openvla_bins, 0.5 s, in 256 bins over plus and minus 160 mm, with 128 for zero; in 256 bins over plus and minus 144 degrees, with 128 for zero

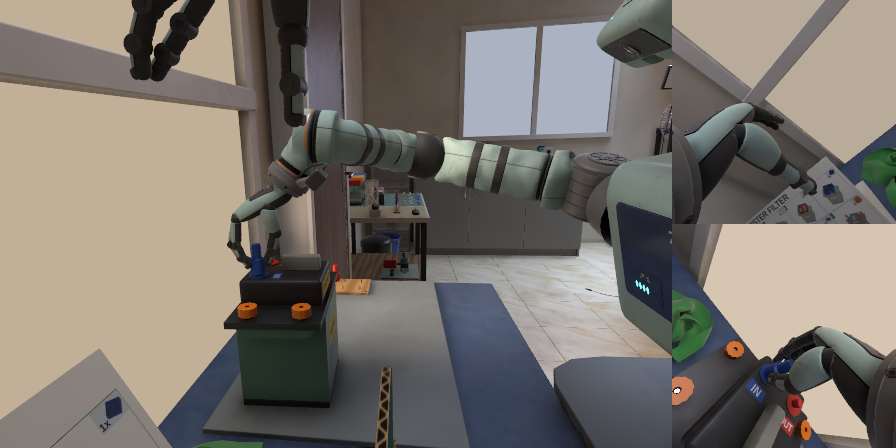R -118 53 611, 4 98 22, -100 4 -1, 14, tips 13 26 104, 20 52 105, 5 53 105. L -73 -88 262, -30 92 26, 94 33 -7, 81, tips 13 10 103, 18 -89 104, 3 -90 105. Base. Camera 413, -4 -98 -22

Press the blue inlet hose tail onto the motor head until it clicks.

127 139 130 128 128 128 1 128 128 128 128 128 128 128 128 128 128 128 128 128 128 128 255 128 128 128 128 128 128 128 128 128 128 128 128
